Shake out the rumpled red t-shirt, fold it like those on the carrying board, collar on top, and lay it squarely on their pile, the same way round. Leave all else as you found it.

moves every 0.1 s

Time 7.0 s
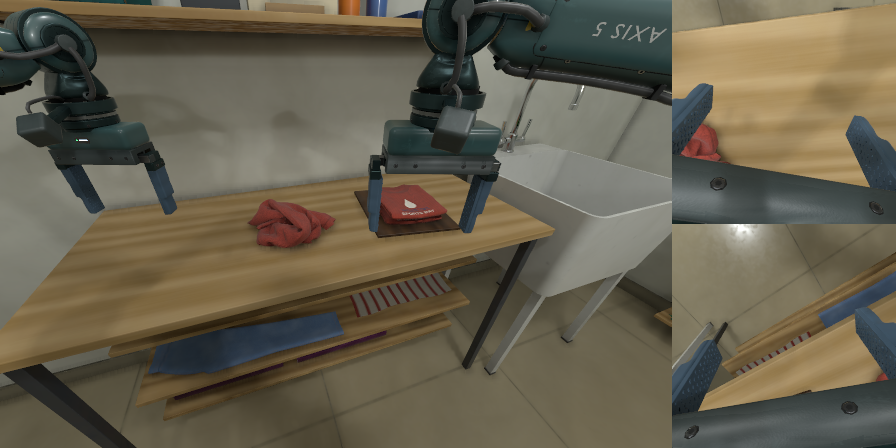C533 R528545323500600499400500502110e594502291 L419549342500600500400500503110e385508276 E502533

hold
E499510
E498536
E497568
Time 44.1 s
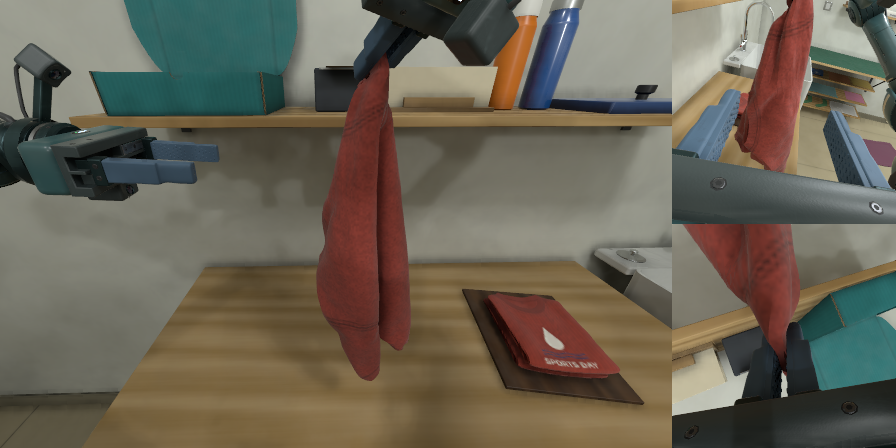C528 R508494336458554573409481462006e597497283 L464516324599508512512501401070e370528256 E500528

hold
hold
hold
hold
hold
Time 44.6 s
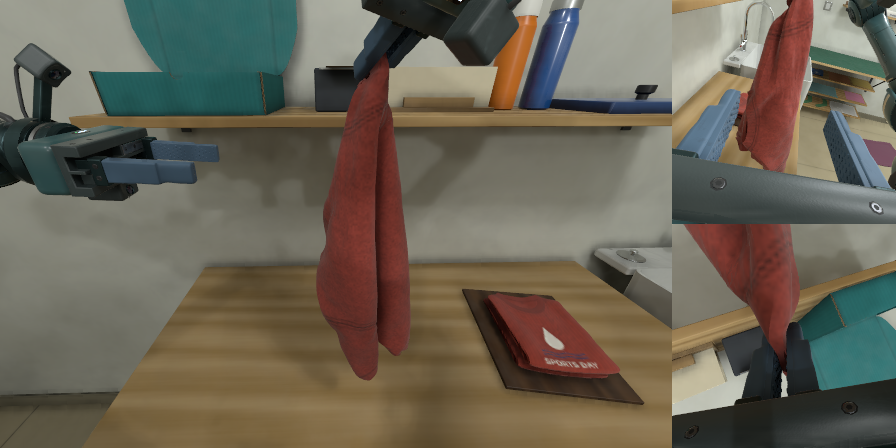C528 R508494336458554573409481462006e597497283 L464516324599508512512501401070e370528256 E500528

hold
hold
hold
hold
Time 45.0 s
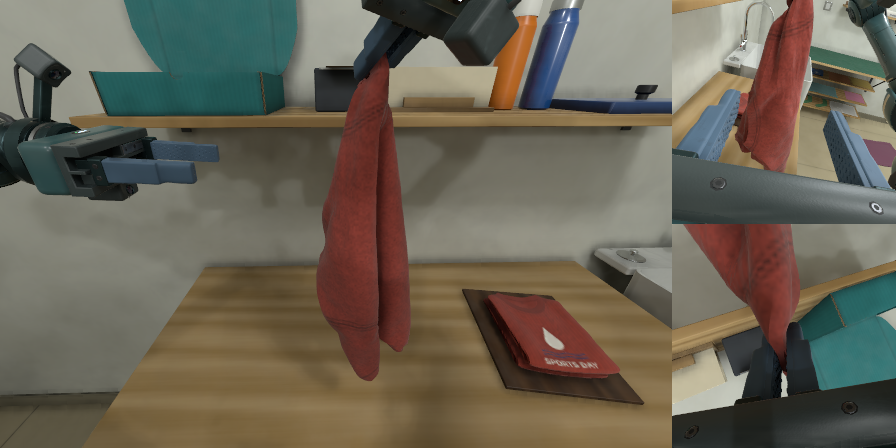C528 R508494336458554573409481462006e597497283 L464516324599508512512501401070e370528256 E500528

hold
hold
hold
hold
hold
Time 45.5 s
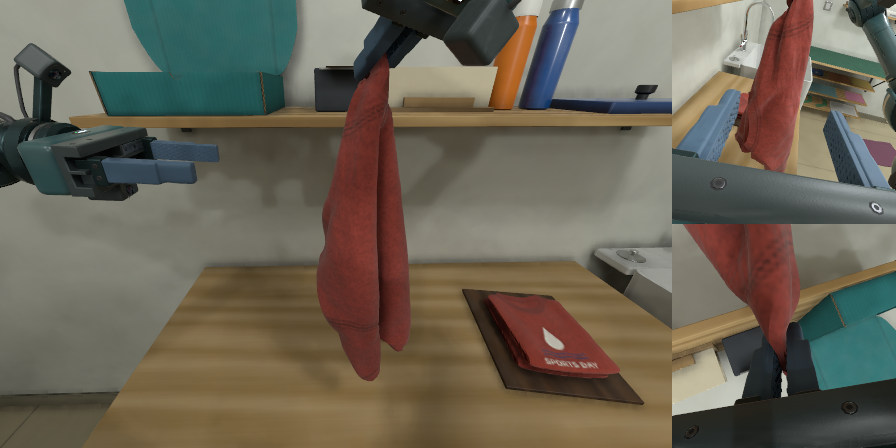C528 R508494336458554573409481462006e597497283 L464516324599508512512501401070e370528256 E500528

hold
hold
hold
hold
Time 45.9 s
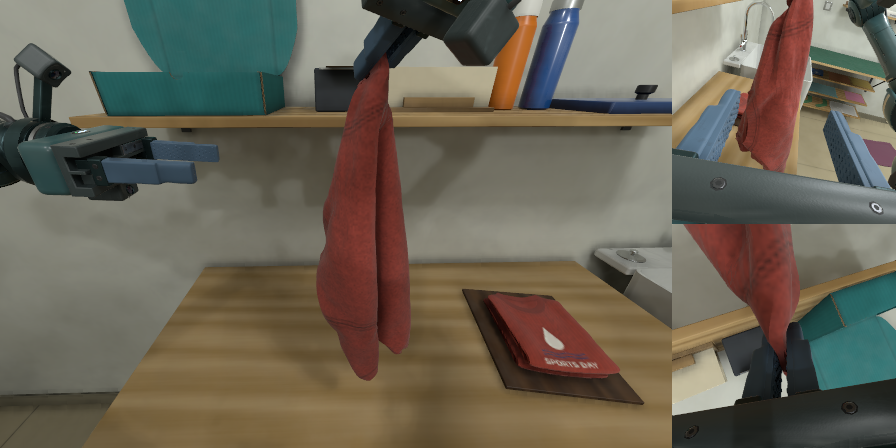C528 R508494336458554573409481462006e597497283 L464516324599508512512501401070e370528256 E500528

R499502497501495500500 L501501499499503500500
R497504493501489499500 L502503498499507499497
R496506491500487499500 L503505497500508499500
R495507490500487499500 L503505497500508499500
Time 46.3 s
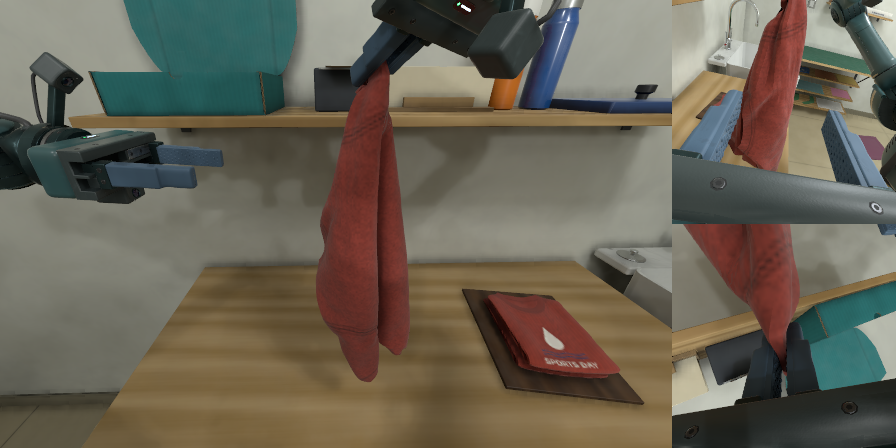C528 R507496333449554567416482449006e600500284 L465518323600508503503500400067e370527258 E500528

R494507488500487499500 L503506496500508499500e504496509
R494508486500487499500 L504507497500508499500e505495510
R494509485500488499500 L505508497500509499500
R495509486500488499500 L505509497500509499497
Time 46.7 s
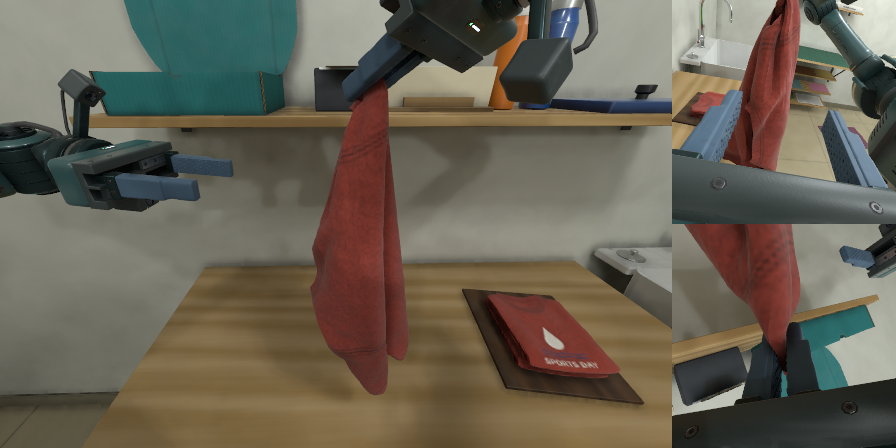C528 R504500327438554556426484434006e603505285 L467521322599506490490500401067e372526263 E500528

R494510485500487499500 L504509496500508499500
R494510485500487499500 L504509496500508500500
R494510484500487499500 L504508497500508500500
R494510484500487499500 L505508497500508499500
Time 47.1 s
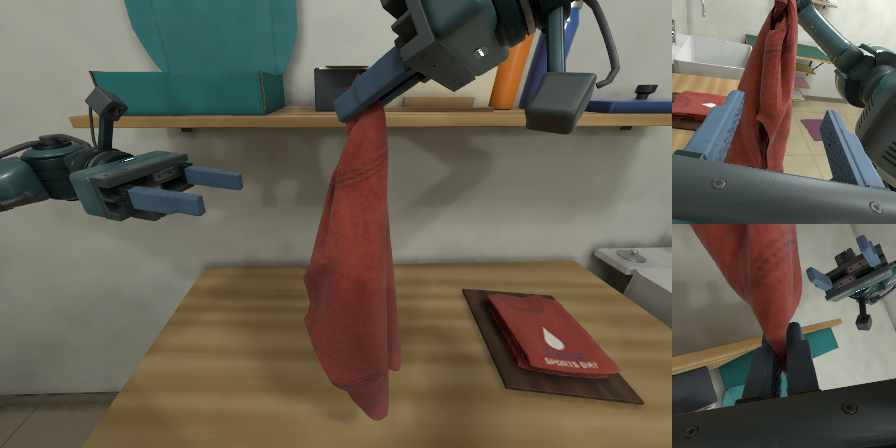C528 R502504320429555544440485421006e605510287 L469524320597505478478500402064e375526268 E500528

R495509485500487499500 L504509497499508499500
R495509486500488499500e503508502 L503508496499508499500
R495508487500487499500 L503507496500509499497
R496507488499487499500 L503506497500508500500
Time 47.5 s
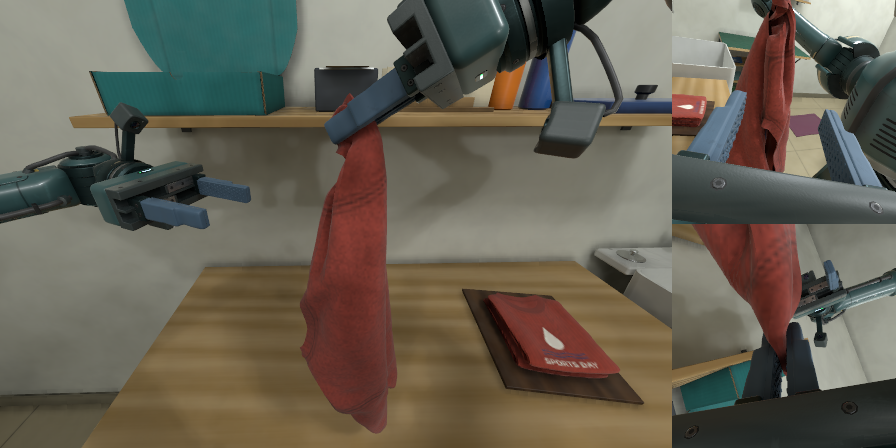C528 R500508314423556529456486411006e606514288 L470528319594503466466500406061e377526273 E500528

R497506490500487499500 L503505498500508500500
R497505492500488499500 L501504498500508499500
R498503495500493500500
L500501499
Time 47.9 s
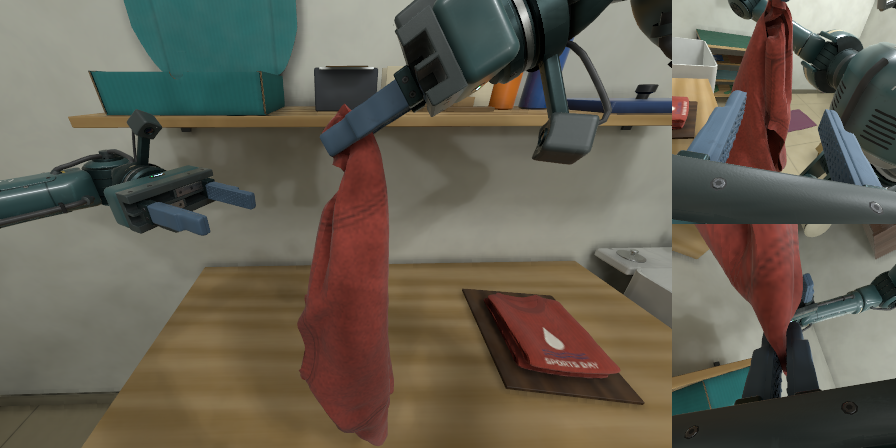C528 R499509311420557519468486406006e605518290 L471529318591503458458500409061e380526277 E500528

L500500499
hold
hold
hold
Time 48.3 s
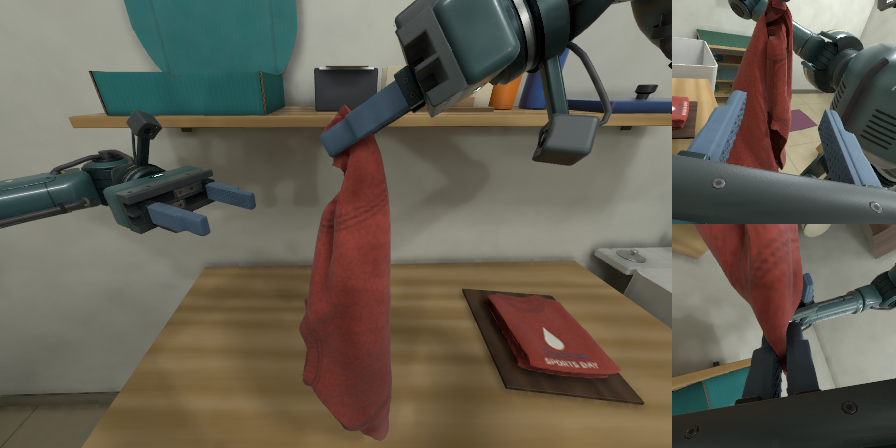C528 R499510311420557519468486406006e605518290 L471529318591503458458500409061e380526277 E500528

hold
hold
hold
hold
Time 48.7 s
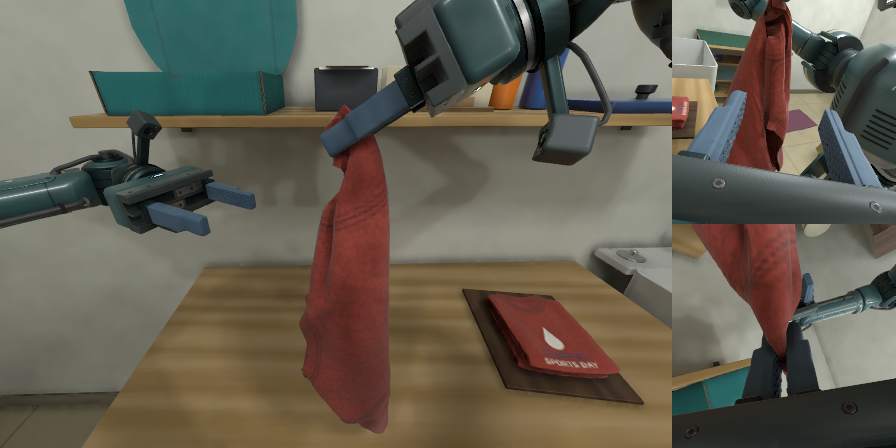C528 R499509311420557519468486406006e605518290 L471529318591503458458500409061e380526277 E500528

hold
hold
hold
hold
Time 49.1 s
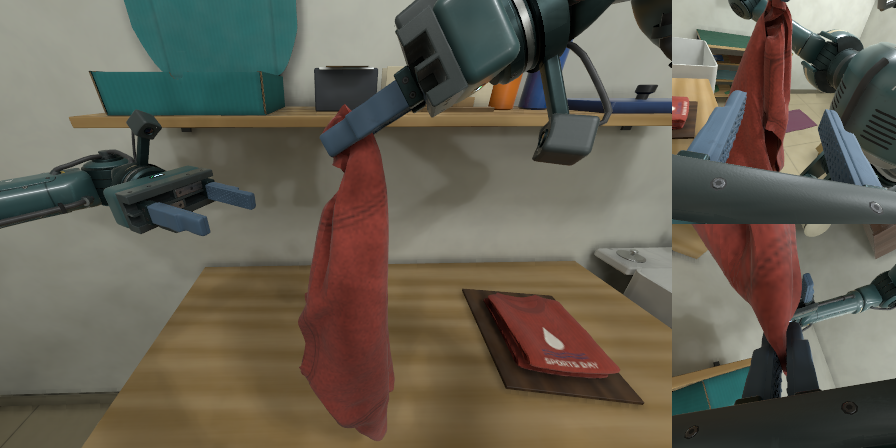C528 R499509311420557519468486406006e605518290 L471529318591503458458500409061e380526277 E500528

hold
hold
hold
hold
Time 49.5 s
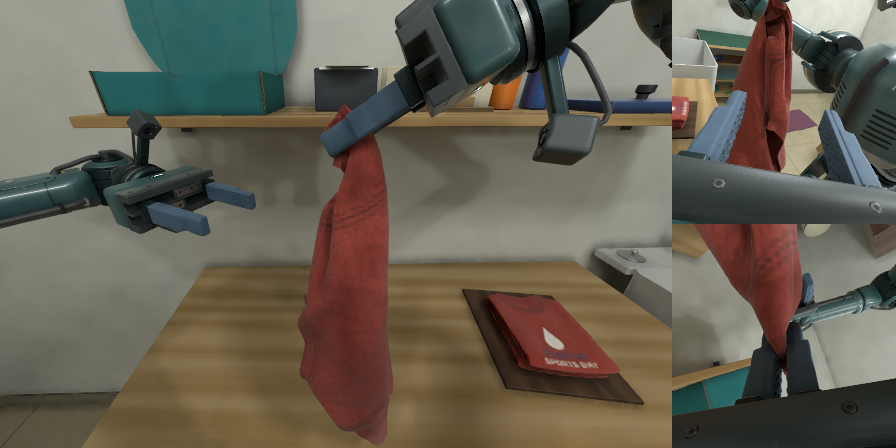C528 R499509311420557519468486406006e605518290 L471529318591503458458500409061e380526277 E500528

hold
hold
hold
hold
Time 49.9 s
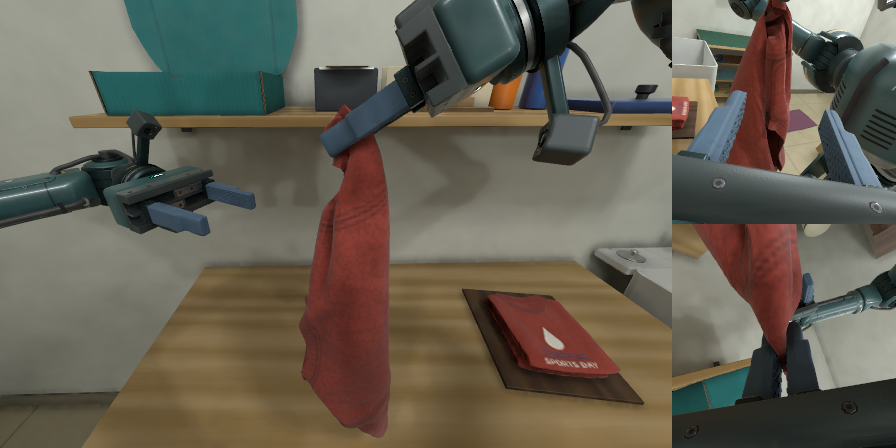C528 R499509311420557519468486406006e605518290 L471529318591503458458500409061e380526277 E500528

hold
hold
hold
hold
hold
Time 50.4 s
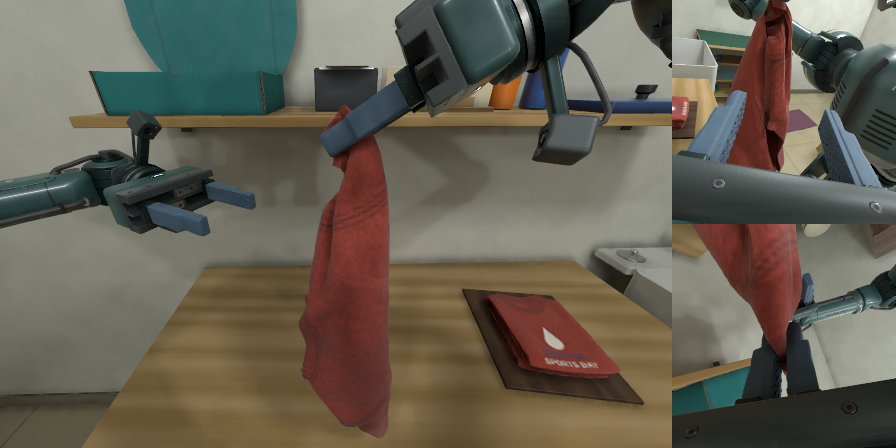C528 R499509311420557519468486406006e605518290 L471529318591503458458500409061e380526277 E500528

hold
hold
hold
hold
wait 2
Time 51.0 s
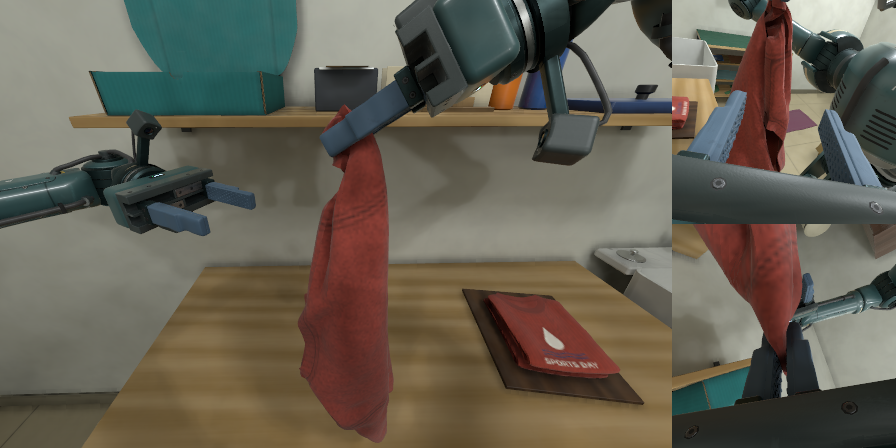C528 R499509311420557519468486406006e605518290 L471529318591503458458500409061e380526277 E500528

hold
hold
hold
hold
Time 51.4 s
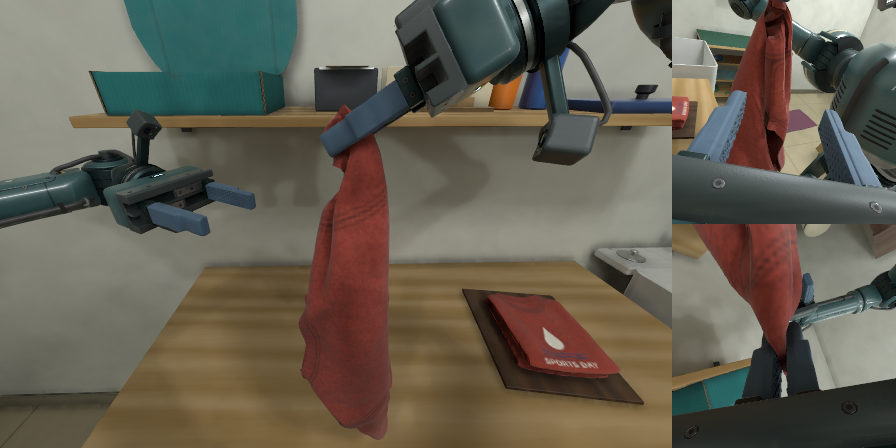C528 R499509311420557519468486406006e605518290 L471529318591503458458500409061e380526277 E500528

hold
hold
hold
hold
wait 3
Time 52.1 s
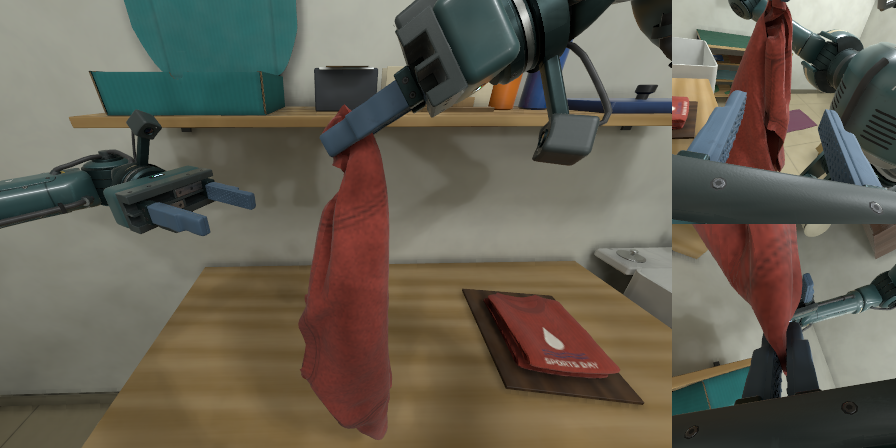C528 R499509311420557519468486406006e605518290 L471529318591503458458500409061e380526277 E500528

hold
hold
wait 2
L507501498500501501493
L516503496500501501487
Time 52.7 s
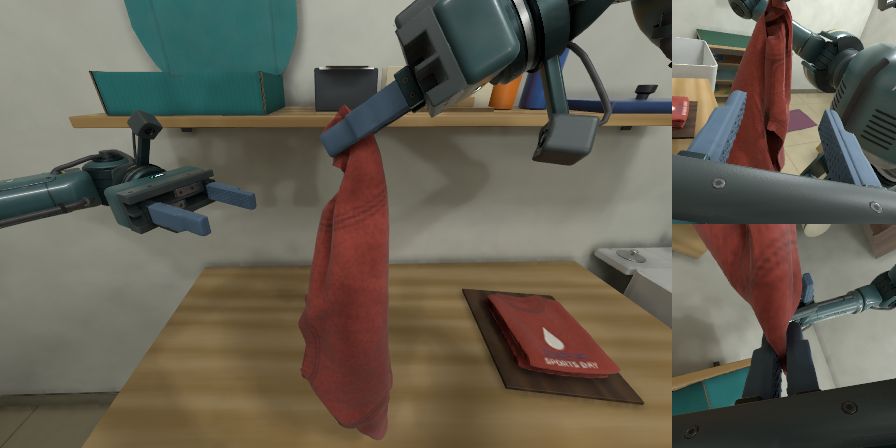C528 R499509311420557519468486406006e606518290 L472529318591503458458500409057e381526278 E500528

L526505493e506495507
L532505491500500500494e508495509
L533504489e509496510
L530504490e509497510
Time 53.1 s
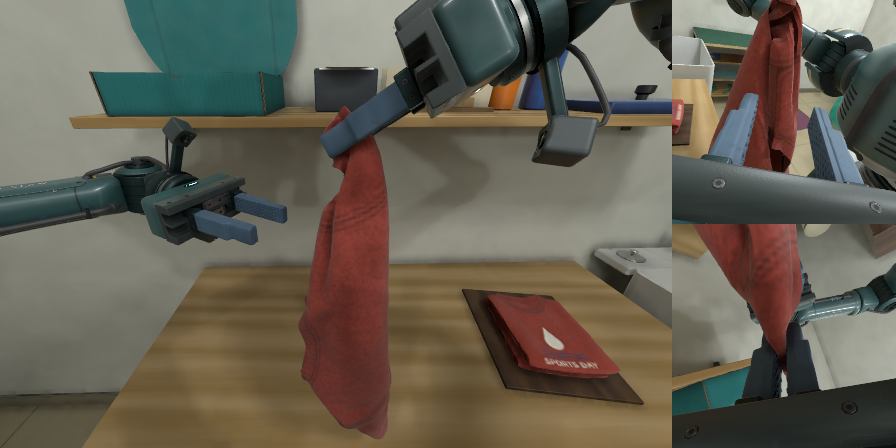C528 R499510311420557519468486406006e605518290 L484531314590504457457499410042e384525282 E500528

L526503491
L522501491
L520500491
L519500491
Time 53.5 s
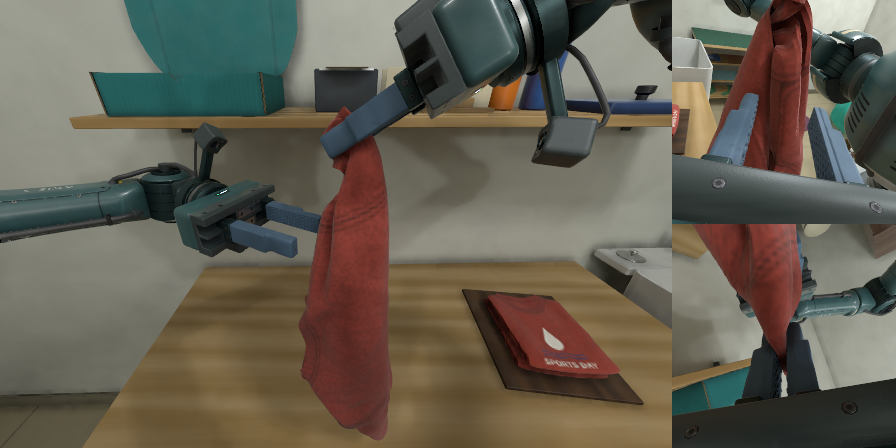C528 R499510311420557519468486406006e606518290 L495532310590504457457500410042e387524285 E500528

L517501492
L514501492
L510500494
L507500497
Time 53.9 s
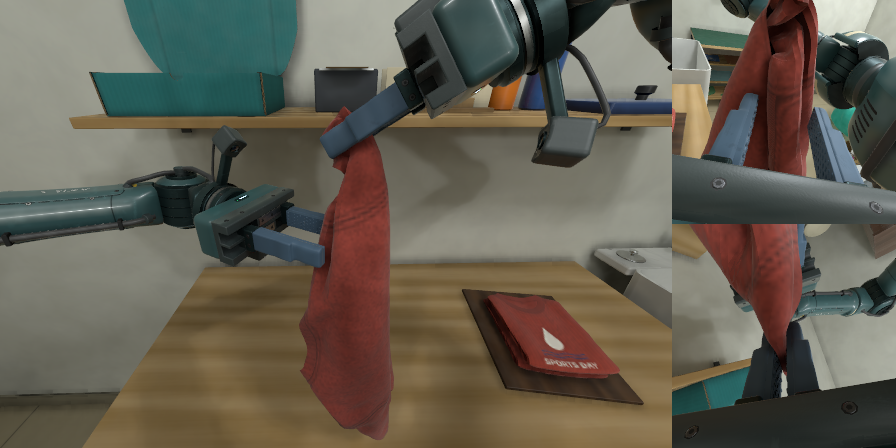C528 R499510311420557519468486406006e606518290 L501533307590504457457500410042e389524287 E500528

hold
L501500499
hold
hold
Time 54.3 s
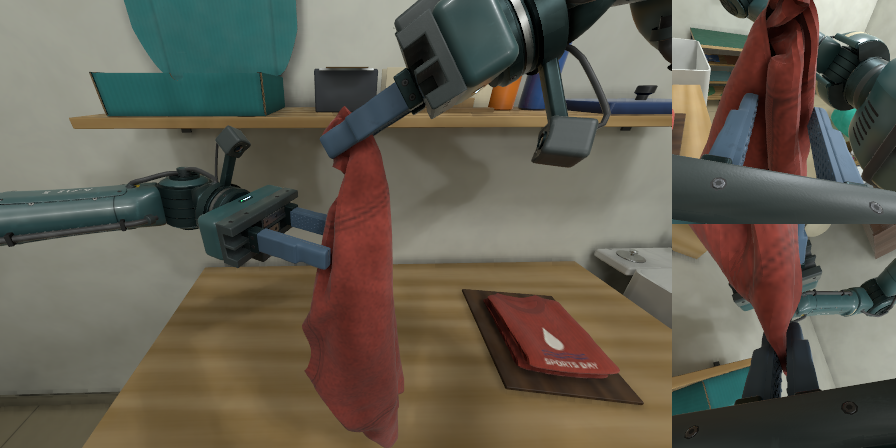C528 R499510311420557519468486406006e606518290 L502533306590503457457500410042e389524287 E500528

hold
hold
hold
hold
